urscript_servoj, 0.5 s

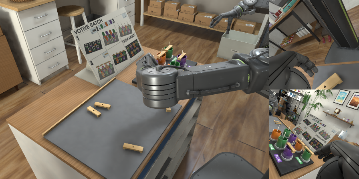R joints 82 71 -84 93 138 -52 -46, 520 -256 187, -3 44 -90, 59 73 34, 81, tips 13 -10 103, 18 89 104, 3 90 105, -11 90 102, -24 88 86. L joints 93 74 -114 112 122 -70 -95, 355 272 51, -1 0 -100, 51 86 0, 42, tips 12 -12 105, 19 -66 105, 5 -67 105, -8 -34 55, -18 -33 50. Torso joints 634. Base. Camera -129 807 662, 63 -46 -62, -59 -81 1
servoj([1.4229, 1.2462, -1.4584, 1.6278, 2.4128, -0.9087, -0.7969]) # right
rq_move(0) # right
set_thumb([0.013, -0.010, 0.103]) # right
set_index([0.018, 0.089, 0.104]) # right
set_middle([0.003, 0.090, 0.105]) # right
set_ring([-0.011, 0.090, 0.102]) # right
set_little([-0.024, 0.088, 0.086]) # right
servoj([1.6259, 1.2875, -1.9829, 1.9477, 2.1355, -1.2171, -1.6633]) # left
rq_move(122) # left
set_thumb([0.012, -0.012, 0.105]) # left
set_index([0.019, -0.066, 0.105]) # left
set_middle([0.005, -0.067, 0.105]) # left
set_ring([-0.008, -0.034, 0.055]) # left
set_little([-0.018, -0.033, 0.050]) # left
set_torso([0.634])
set_base([0.000, 0.000, 0.0000])

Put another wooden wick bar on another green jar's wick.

servoj([1.5951, 1.2770, -1.9886, 1.9326, 2.1279, -1.1861, -1.6889]) # left
rq_move(155) # left
set_thumb([0.012, -0.017, 0.105]) # left
set_index([0.020, -0.061, 0.105]) # left
set_middle([0.005, -0.062, 0.105]) # left
